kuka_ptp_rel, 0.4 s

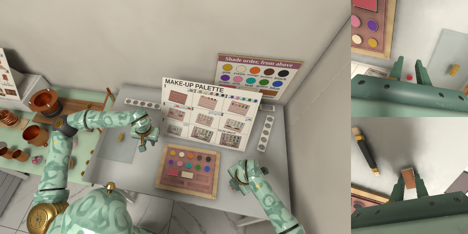R joints 124 67 -108 113 -116 104 -126, 508 -335 17, -1 0 -100, -67 -74 0, 25. L joints 119 26 -91 98 -115 113 -135, 538 83 83, 0 0 -100, -16 99 0, 29. Torso joints 208. Base. Camera 240 -207 935, 47 22 -86, 35 -93 -5

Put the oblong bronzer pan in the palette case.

R: PTP_REL {A1 3.61, A2 -3.15, A3 3.50, A4 1.41, A5 1.54, A6 6.27, A7 11.42}
R: GRIP(16.9)
